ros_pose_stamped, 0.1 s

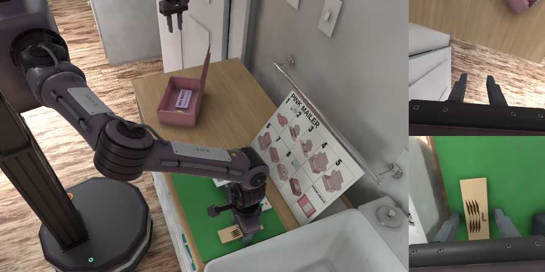R 377 -610 21, 0 0 -100, 19 98 0, 63. L 618 234 178, -2 -5 -100, -100 -3 2, 34. Base. Camera 68 -919 885, 35 58 -74, 86 -52 0
right_pose: {position: {x: 0.3770, y: -0.6102, z: 0.0213}, orientation: {x: 0.096, y: 0.995, z: 0.000, w: 0.000}}
right_gripper: {position: 0.0630}
left_pose: {position: {x: 0.6180, y: 0.2338, z: 0.1783}, orientation: {x: 0.719, y: -0.695, z: 0.013, w: 0.024}}
left_gripper: {position: 0.0342}
base: {forward: 0.0000, left: 0.0000, turn_left: 0.000}

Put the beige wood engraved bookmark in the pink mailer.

right_pose: {position: {x: 0.3765, y: -0.6102, z: 0.0220}, orientation: {x: 0.096, y: 0.995, z: 0.000, w: 0.000}}
right_gripper: {position: 0.0230}
left_pose: {position: {x: 0.6180, y: 0.2336, z: 0.1781}, orientation: {x: 0.718, y: -0.695, z: 0.013, w: 0.024}}
base: {forward: 0.0000, left: 0.0002, turn_left: 0.000}
